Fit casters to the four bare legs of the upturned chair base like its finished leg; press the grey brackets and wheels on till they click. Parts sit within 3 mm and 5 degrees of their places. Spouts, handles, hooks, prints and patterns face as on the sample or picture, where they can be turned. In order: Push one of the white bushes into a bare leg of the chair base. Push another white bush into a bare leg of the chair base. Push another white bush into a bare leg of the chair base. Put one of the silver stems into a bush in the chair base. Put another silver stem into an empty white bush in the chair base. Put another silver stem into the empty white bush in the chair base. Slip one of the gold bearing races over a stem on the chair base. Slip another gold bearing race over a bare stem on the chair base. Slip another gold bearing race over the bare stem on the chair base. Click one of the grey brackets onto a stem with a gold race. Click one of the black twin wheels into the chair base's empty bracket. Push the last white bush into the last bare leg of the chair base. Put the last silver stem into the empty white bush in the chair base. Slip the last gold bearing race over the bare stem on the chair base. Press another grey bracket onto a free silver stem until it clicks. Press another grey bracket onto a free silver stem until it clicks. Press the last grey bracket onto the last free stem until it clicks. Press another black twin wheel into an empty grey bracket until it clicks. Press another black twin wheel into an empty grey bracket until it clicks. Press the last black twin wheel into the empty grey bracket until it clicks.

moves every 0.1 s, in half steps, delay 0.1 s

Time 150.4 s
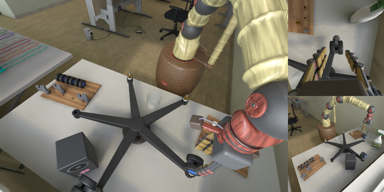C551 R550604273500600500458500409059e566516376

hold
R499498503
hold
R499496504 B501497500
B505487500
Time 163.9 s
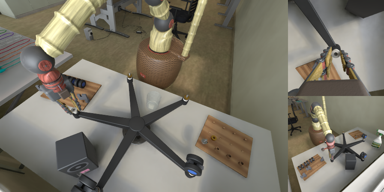C551 R422634332499600502438501422029e482525408

R500486506496500499500
R501474508
hold
R501490504
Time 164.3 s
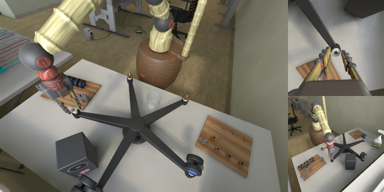C551 R422631333500600500438500422033e483522410

hold
R499496503500500500467
hold
R501496504
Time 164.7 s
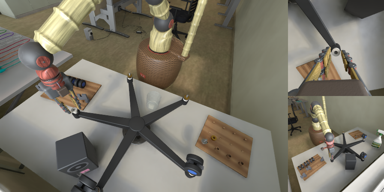C551 R422632333500600501438500422033e483522410

hold
hold
hold
hold
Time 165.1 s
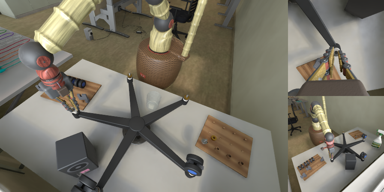C551 R422632333500600501438500422004e483522410

hold
R499498504
R499510504
R502520506
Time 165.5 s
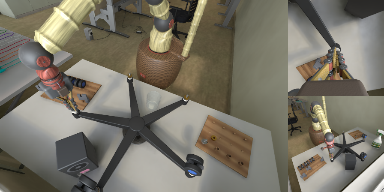C551 R422632333500600501438500422000e483523410

R504524505
R504524505
R504530505
R504534507
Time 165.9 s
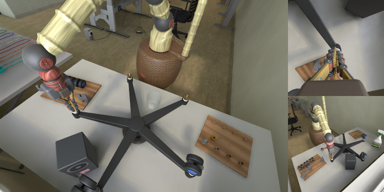C551 R422634333499600500438499422000e482524410

R504540507
R504542507
R504540507
R505538509
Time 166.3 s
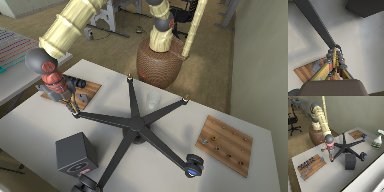C551 R422637333499600500438499422000e482525409

R507544508
R508552510
R508556512
R508560512
